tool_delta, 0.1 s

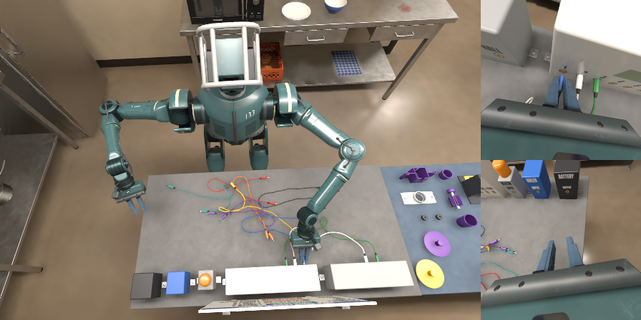R -436 983 266, 23 77 -60, -94 0 -35, 23. L 240 1104 94, 2 77 -64, -100 -2 -6, 11. Base. Camera 1159, -2 89 45, 100 2 0

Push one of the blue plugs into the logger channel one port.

R500500500 L508500506500501500490 B500500500
